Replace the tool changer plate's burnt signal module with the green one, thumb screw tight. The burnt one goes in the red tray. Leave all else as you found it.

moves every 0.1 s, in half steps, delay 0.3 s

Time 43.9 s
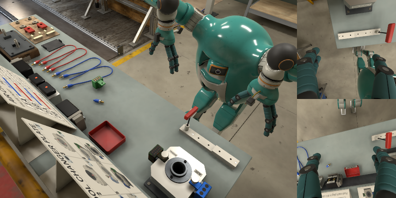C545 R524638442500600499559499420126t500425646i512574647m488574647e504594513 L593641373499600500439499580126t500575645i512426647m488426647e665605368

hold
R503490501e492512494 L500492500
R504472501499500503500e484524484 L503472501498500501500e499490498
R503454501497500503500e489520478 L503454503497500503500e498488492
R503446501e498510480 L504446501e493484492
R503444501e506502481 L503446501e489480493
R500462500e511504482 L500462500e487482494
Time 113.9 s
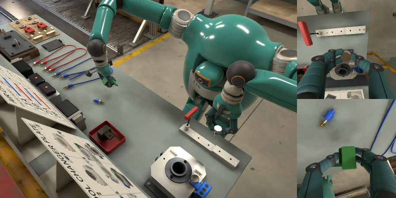C545 R462685460510596527440484579032t500476645i512525646m488525647e471607516 L569653368500600500564500423016t500518645i512485647m488485646e637604339

R539504475520494470500
R539504475519494469500
R541504477517494467500
R539506478517494467500
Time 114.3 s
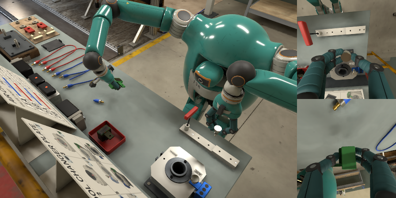C545 R471685455529586541433487573032t500476645i512525646m488525646e468612503 L569653368500600500564500423016t500518645i512485647m488485646e637604339

R535506480517496470500
R531508482515496473500
R524516486511498478500
R516524490506498487500
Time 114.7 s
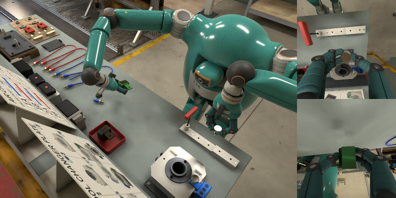C545 R480686450546571553428495569032t500476645i512525646m488525646e467619489 L569653368500600500564500423016t500518645i512485647m488485646e637604339

R509532495e504516480
R504536498501500498500
R500528500
hold
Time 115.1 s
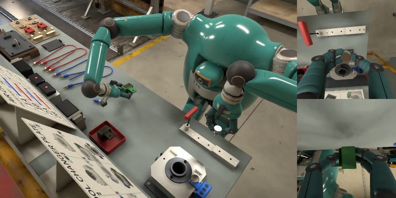C545 R485690447554560559426500567032t500476645i512525646m488525646e467626481 L569653368500600500564500423016t500518645i512485647m488485646e637604339

R500502500
hold
hold
R500502500
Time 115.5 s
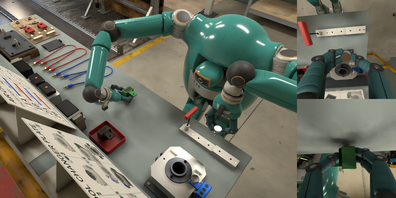C545 R485695447554560559426500567032t500476645i512525646m488525646e468628479 L569653368500600500564500423016t500518645i512485647m488485646e637604339

R500506500
R500508500
R500508500
R500506500
R500504500
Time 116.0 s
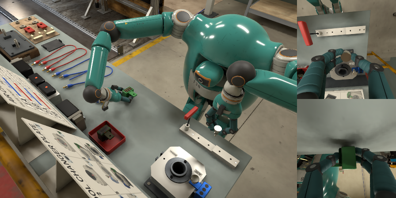C545 R485695447554560559426500567032t500476645i512525646m488525646e468629479 L569653368500600500564500423016t500518645i512485647m488485646e637604339

hold
hold
hold
Rt500511497i500491498m500491498
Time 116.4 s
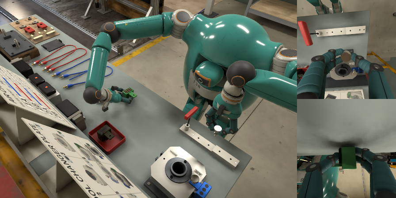C545 R485697447554560559426500567032t500476645i512525646m488525646e468629479 L569653368500600500564500423016t500518645i512485647m488485646e637604339

Rt500499500i500499500m500499500
Rt500499500i500501500m500501500
Rt500498500i500503500m500503500
Rt500497500i500504500m500504500
Rt500492500i500508500m500508500
Rt500485500i500514500m500514500
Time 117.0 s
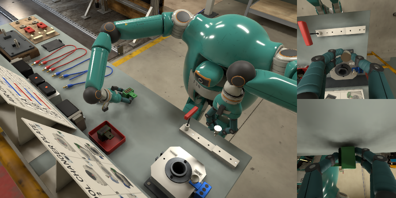C545 R485697447554560559426500567035t500473645i512526647m488526647e468629479 L569653368500600500564500423016t500518645i512485647m488485646e637604339

hold
hold
hold
Ri500501500
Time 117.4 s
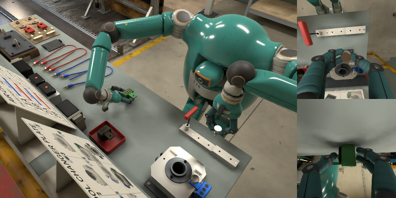C545 R485697447554560559426500567052t500465646i512534647m488534647e468629479 L569653368500600500564500423016t500518645i512485647m488485646e637604339

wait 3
R494494495
R483482483
R479466475e503474474
R481452479e502462478
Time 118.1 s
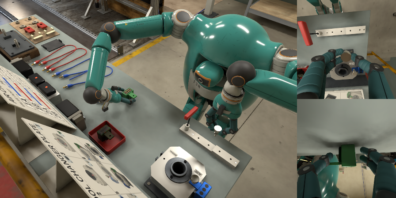C545 R485697447554560559426500567067t500457645i512542647m488542647e468629479 L569653368500600500564500423016t500518645i512485647m488485646e637604339

R487454487493494499500
R495468496481488497500
R500484503473482495500
R502490504471480494500
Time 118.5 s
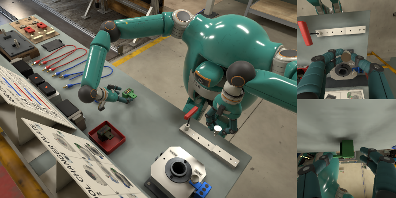C545 R481690443554560559426500567067t500457645i512542647m488542647e468625475 L569653368500600500564500423016t500518645i512485647m488485646e637604339

R503490505471478494500
R505490504470478496500
R503488505471478497500
R503488505474476497500
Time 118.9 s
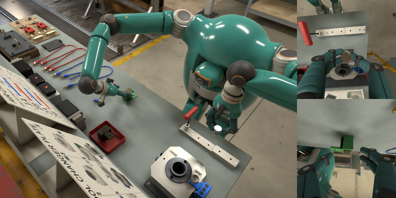C545 R481685443549569554419513557067t500457645i512542647m488542647e467620480 L569653368500600500564500423016t500518645i512485647m488485646e637604339

R503490505473476498500
R503490505473476498500
R503490505476474498500
R503490505476472501500
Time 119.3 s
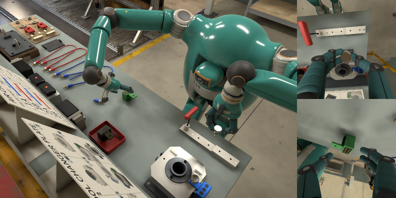C545 R482683444542578546411526538067t500457645i512542647m488542647e467617488 L569653368500600500564500423016t500518645i512485647m488485646e637604339

R503490505476474501500
R503488505476474501500
R503490505476472501500
R503490505477470502500
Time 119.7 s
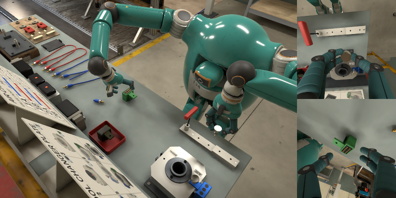C545 R482681445534586538406531514067t500457645i512542647m488542647e467614495 L569653368500600500564500423016t500518645i512485647m488485646e637604339

R503490505479472503500
R503492505479472503500
R505492507481470505500
R506494508481470505500
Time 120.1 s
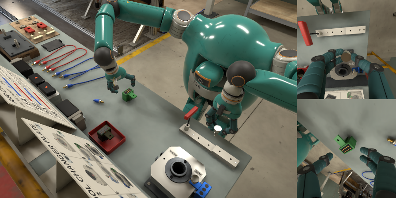C545 R483679446525592528405530488067t500457645i512542647m488542647e468611502 L569653368500600500564500423016t500518645i512485647m488485646e637604339

R505496507481470505500
R506498508481470507500
R506502508482470509500
R509502508482468509500
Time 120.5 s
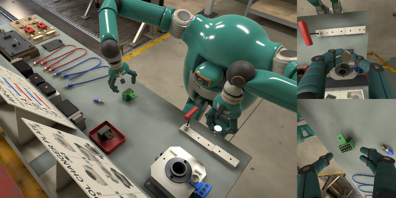C545 R483678447517597519410523464067t500457645i512542647m488542647e469609509 L569653368500600500564500423016t500518645i512485647m488485646e637604339

R508502506485470508500
R506504508487472510500
R506504508488476508500
R505502507492484506500
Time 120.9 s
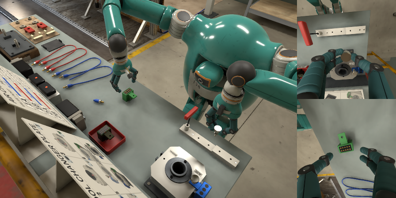C545 R485678448508599508420511441067t500457645i512542647m488542647e471607516 L569653368500600500564500423016t500518645i512485647m488485646e637604339

R503500503495490503500
hold
hold
R502520501t500501500m500499500
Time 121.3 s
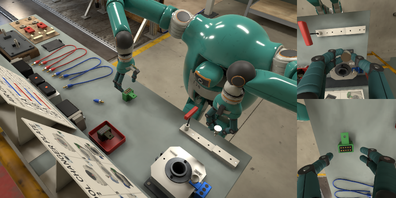C545 R486678450500600501431501428067t500457645i512542647m488542647e473606521 L569653368500600500564500423016t500518645i512485647m488485646e637604339

R503538503t500505500i500497500m500497500
R505542504t500501500i500499500m500499500
R500538503
R499536502
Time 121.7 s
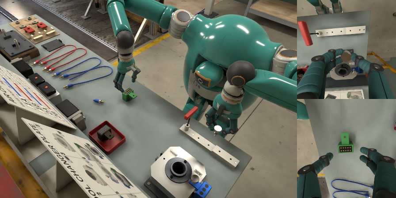C545 R486680450500600499432499426067t500457645i512542647m488542647e474606522 L569653368500600500564500423016t500518645i512485647m488485646e637604339

R500534500
R502534501
R500530500
R500518500
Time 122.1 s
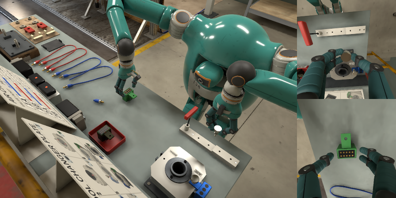C545 R486688450500600500432500426064t500459645i512540647m488540647e472610521 L569653368500600500564500423016t500518645i512485647m488485646e637604339

hold
hold
hold
Rt500505500i500495500m500495500
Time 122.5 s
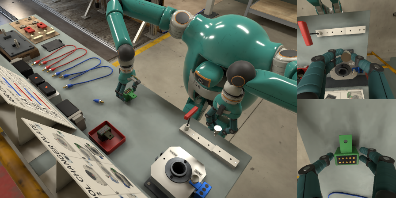C545 R486694450500600500432500426064t500459645i512540647m488540647e471612519 L569653368500600500564500423016t500518645i512485647m488485646e637604339

hold
Rt500505500i500495500m500495500
Rt500505500i500495500m500495500
Rt500505500i500495500m500495500
Rt500505500i500495500m500495500
